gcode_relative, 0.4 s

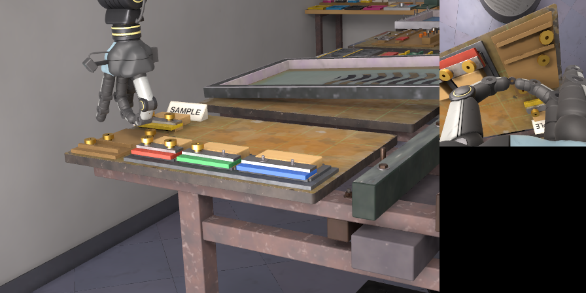R 456 226 54, 1 -1 -100, -34 94 -1, 9, tips 0 -18 158, 30 110 169, 0 14 160, -30 105 170. Base. Camera 295 -1281 431, 21 94 -28, 97 -24 -6

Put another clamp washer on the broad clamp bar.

G91 G1 X50.2 Y-66.5 Z2.5 A0.1 B0.3 C-1.4 S0.0
